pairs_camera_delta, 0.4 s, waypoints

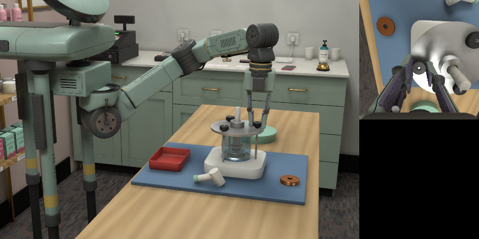R 227 3 1412, -1 96 28, -97 -7 22, 23. Base. Camera 564, 0 -96 -28

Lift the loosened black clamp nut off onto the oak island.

position x=+0 y=-4 z=-1 rotation rx=+0.1 ry=-6.0 rz=-1.8 grip=-9 | base forward=+0 left=+0 turn_left=+0.0
